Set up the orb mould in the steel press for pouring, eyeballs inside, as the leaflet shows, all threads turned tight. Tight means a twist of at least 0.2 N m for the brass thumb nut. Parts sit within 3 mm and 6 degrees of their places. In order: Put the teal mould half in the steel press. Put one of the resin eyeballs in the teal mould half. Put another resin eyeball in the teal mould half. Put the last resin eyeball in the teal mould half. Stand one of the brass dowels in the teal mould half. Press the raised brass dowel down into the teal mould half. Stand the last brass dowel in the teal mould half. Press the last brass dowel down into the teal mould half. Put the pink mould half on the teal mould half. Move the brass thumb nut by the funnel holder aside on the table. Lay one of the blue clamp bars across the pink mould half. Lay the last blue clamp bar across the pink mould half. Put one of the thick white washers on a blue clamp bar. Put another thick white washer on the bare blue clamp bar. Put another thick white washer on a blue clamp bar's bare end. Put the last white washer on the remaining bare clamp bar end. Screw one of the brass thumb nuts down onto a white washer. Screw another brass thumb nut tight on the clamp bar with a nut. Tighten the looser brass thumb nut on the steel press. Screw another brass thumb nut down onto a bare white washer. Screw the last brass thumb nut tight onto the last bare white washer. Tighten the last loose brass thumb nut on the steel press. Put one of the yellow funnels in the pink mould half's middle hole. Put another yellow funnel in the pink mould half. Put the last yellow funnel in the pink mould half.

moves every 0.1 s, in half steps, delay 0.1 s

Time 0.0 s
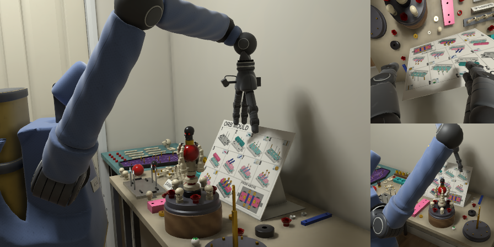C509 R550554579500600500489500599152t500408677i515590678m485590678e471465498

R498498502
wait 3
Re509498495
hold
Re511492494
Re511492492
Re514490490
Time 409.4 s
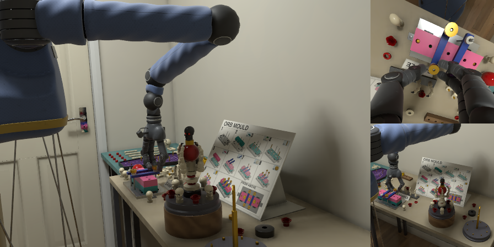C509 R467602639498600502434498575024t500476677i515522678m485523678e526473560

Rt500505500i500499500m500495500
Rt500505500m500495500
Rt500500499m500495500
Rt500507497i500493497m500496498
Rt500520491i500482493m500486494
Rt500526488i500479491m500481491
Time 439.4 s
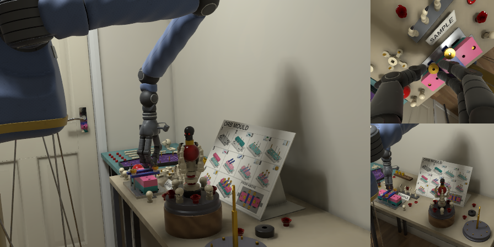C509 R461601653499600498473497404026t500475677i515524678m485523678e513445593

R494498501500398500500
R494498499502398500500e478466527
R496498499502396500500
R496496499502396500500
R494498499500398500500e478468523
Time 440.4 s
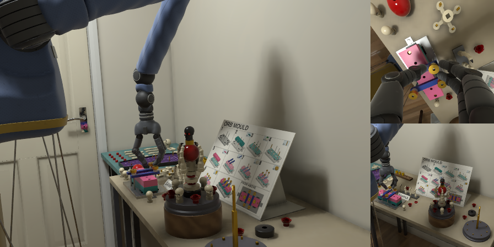C509 R460601652503600500600497496026t500475677i515524678m485523678e502428606

R498500500500436500500e524522475
R498498498500462500500t500505500i500496500m500496500e534536465
R498498498500482500500t500504500i500496500m500501500e529530470
Rt500501500i500496500
R498498502500506500500t500503498i500498499m500497499
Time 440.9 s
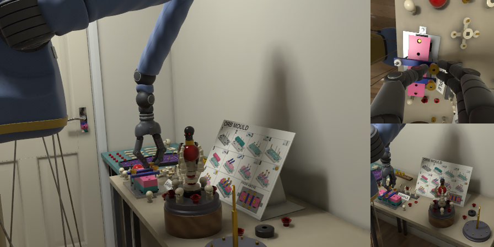C509 R460601652502600501590498544018t500480677i515520678m485521678e505431601

R497498504500524500500t500507497i500495498m500494498
R497498504498542500500t500509497i500495498m500493498
R497498504498566500500t500508497
R497498504498586500500i500495498
R497498504500598498500t500509497i500494498m500493498
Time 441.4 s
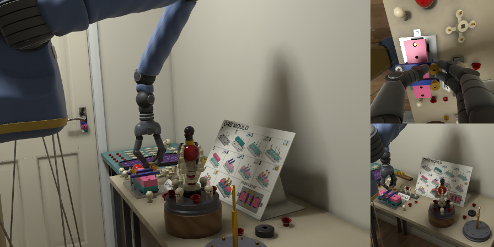C509 R460601652502600500599498517016t500482676i515519678m485520678e508435599

R499498504500600498500t500510496i500493497m500492497e517536482
R499498504498602500500t500511496
R499498504498604500500
R499498504498604500500i500493498m500492498e517538478
R500498502500604500500
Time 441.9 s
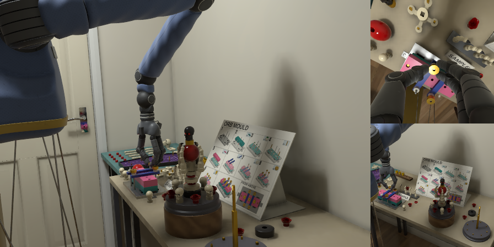C509 R460601653502600498573498431015t500482676i515519677m485520677e513445594

R500498500500602500500
R500498500498602500500e516536476
R500498500498604500500
R500498500498604498500
R498498500498604500500
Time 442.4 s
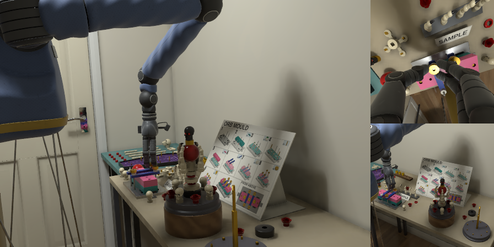C509 R461601653499600498487497401015t500482676i515519677m485520678e517454587

R498498500498604500500e515538470
R498498498498604500500
R498498498500604500500
R496498497500602500500e512536472
R496498499498600500500
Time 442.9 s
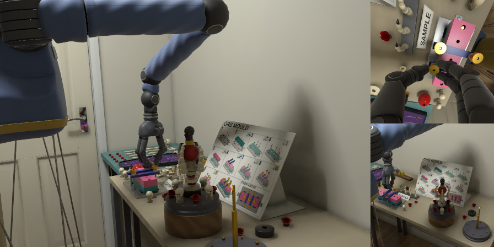C509 R462602653497600499412497453015t500482676i515519678m485519678e521465579

R496498499498598500500
R494498499500598500500e505532479
R494498499500596500500e504514484
R494498501500594500500e504508488
R494498501498594500500
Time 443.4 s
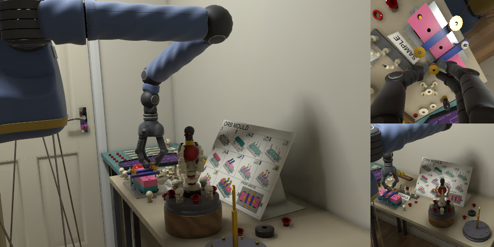C509 R462602652498600501409497541015t500482676i515519678m485519678e523471574

R494498501498596500500e504524486
R494498501500596500500
R493498503500596500500
R493498503500596500500e502524490
R493498503500594500500
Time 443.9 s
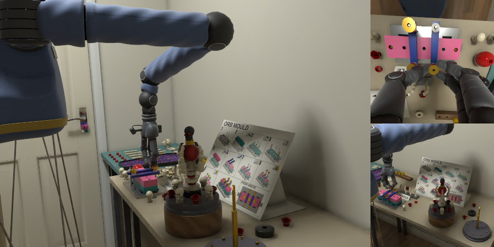C509 R461602651499600502473497596015t500482676i515518678m485519678e523478571

R493498503500594500500
R495498505498592500500e498520502
R495498505498576500500e498482516
R495498503500554500500t500508497i500495498m500494498e498468516
R497498504500532500500t500503499i500498499m500498499
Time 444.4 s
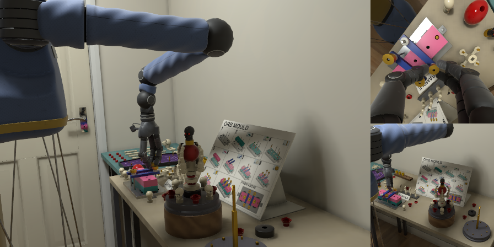C509 R460602651501600502552498586015t500482676i515518677m485519678e523481572

R497498504500516500500t500499500i500501500m500501500
R498498502t500498500i500503500m500502500
Rt500497500i500504500m500503500
Rt500497500i500504500m500504500
R498498502i500502500
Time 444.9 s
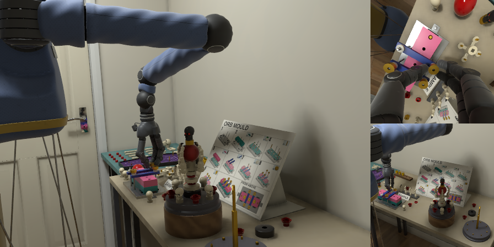C509 R460602652501600502565498576021t500478677i515521677m485522678e523478573

Rt500497500m500501500
hold
R498498500i500501500
hold
R498498500
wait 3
R500498500500476500500
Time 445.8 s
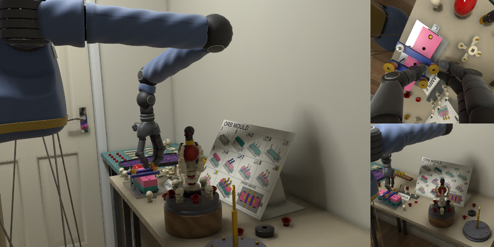C509 R460602652501600502564498576026t500475677i515524678m485524678e523478573

R500498500500452500500
R500496500500428500500e502478498
R500494500500414500500
R500494502502406500500e503472496
R500496502502404500500
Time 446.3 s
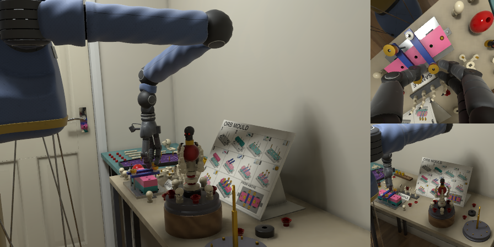C509 R461601651500600502522498598026t500475677i515524678m485524678e523474573

R502498500500404498500e502472502
R500498500500404500500
R500500502500404500500
R499500504502404500500e497472510
R501498504502402500500
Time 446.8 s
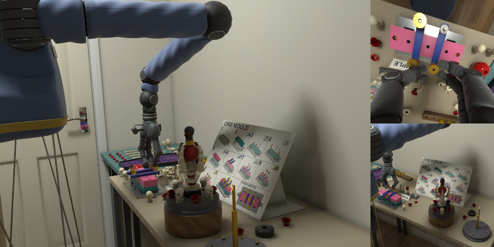C509 R461601651498600502439498579026t500475677i515524678m485524678e522468575

R499496504500400500500e493466517
R499496504500402500500
R497498506500400500500e490462525
R497498504502400500500
R495498503502400500500
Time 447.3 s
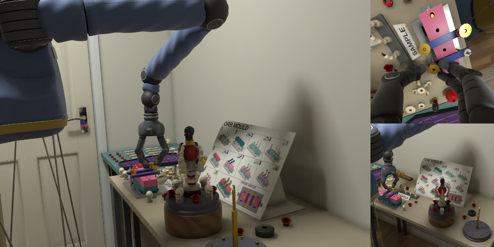C509 R462601653497600500400497491026t500475677i515524678m485524678e519456582

R496500501500398498500e486466528
R495496503500398498500
R493496505500398500500e481462533
R493498503500396500500
R496498501502396500500e479464529
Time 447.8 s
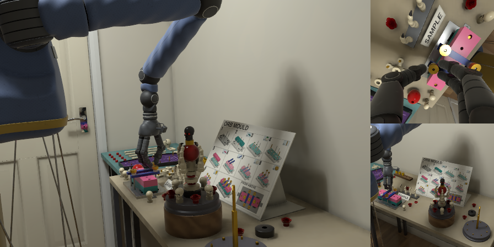C509 R461601653499600497448497414026t500475677i515524678m485524678e514446591

R496498501502396500500
R494496501502396500500
R494498501500394500500e475464533
R494498499500396500500
R494498499500398500500e476464527
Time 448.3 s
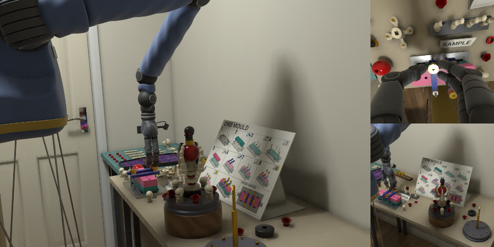C509 R461601653501600498532497405026t500475677i515524678m485524678e509438598

R496498499502398500500
R496498499502396500500e476466523
R497498495500396500500
R496498497500398500500
R496500497500400500500e479474519
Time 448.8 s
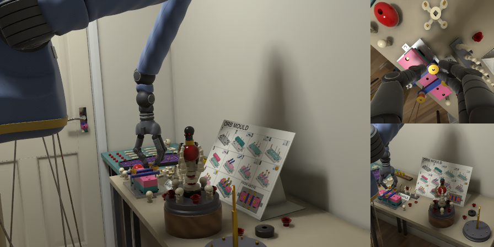C509 R460601653503600499596497471026t500475677i515524678m485524678e502429605

R498500498502410500500t500505500i500496500m500495500e491488507
R498500500502430500500e517516482
R500500500500454500500t500505500e536534465
R500500498500474500500t500505500i500496500m500495500e531534468
R498498500i500496500m500501500e519524481
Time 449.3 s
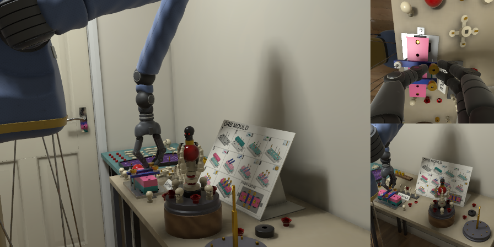C509 R460602652502600501590497543017t500480677i515520678m485519678e504430603

R496498501500502500500t500501499i500501500m500500499e512512488
R496498501498518500500t500505498i500498499m500497499e507512495
R497498504498538500500t500509496i500495498m500492498
R497498504500558500500t500511495i500492497m500490497e536552461
R497498504500578500500e541566456
